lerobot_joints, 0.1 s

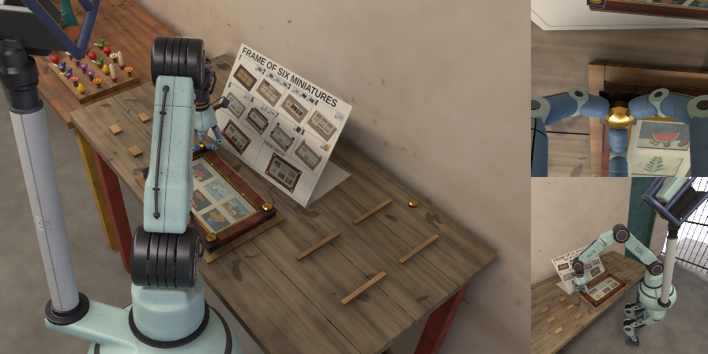R joints -16 32 90 -3 47 169, 504 154 40, 1 1 -100, -87 -49 -1, 21, tips 0 -19 132, 16 9 132, -16 8 132. Torso joints 220. Base. Camera -608 -363 1075, 70 20 -69, 29 -96 1
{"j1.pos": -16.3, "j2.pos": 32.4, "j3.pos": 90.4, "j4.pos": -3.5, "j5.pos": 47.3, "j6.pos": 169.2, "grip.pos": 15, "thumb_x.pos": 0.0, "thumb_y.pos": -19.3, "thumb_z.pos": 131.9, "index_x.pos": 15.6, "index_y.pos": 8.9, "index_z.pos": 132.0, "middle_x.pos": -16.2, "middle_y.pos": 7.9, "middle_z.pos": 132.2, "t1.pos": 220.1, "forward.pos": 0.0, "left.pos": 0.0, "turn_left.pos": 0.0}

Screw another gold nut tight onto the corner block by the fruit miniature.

{"j1.pos": -16.3, "j2.pos": 32.2, "j3.pos": 90.3, "j4.pos": -3.4, "j5.pos": 47.6, "j6.pos": 155.5, "grip.pos": 13, "thumb_x.pos": 0.0, "thumb_y.pos": -19.3, "thumb_z.pos": 132.9, "index_x.pos": 15.6, "index_y.pos": 7.9, "index_z.pos": 132.0, "middle_x.pos": -15.2, "middle_y.pos": 7.9, "middle_z.pos": 132.2, "t1.pos": 220.1, "forward.pos": -0.2, "left.pos": 0.1, "turn_left.pos": 0.0}
